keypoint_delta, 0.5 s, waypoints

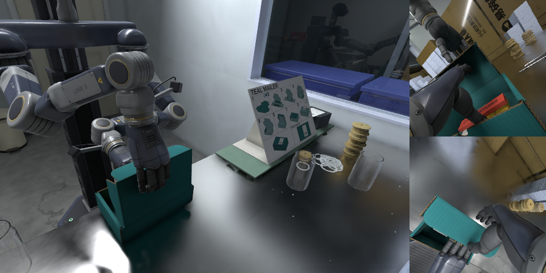R -119 335 428, -32 89 33, 62 46 -64, 62, tips 15 8 124, 21 85 125, 4 85 125, -13 86 121, -28 88 109. L -170 437 461, 43 79 -44, -55 62 56, 96, tips 15 31 110, 21 -127 110, 4 -127 111, -12 -128 107, -30 -123 86. Base. Camera 1275, 2 49 87, 100 -5 0

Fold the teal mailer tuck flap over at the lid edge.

R501503497510505491484489517t500503500i500493500m500493500r500493500l500492500 L497498502499501501500502500t500493506i500513509m500512509r500512509l502511511 B500500500
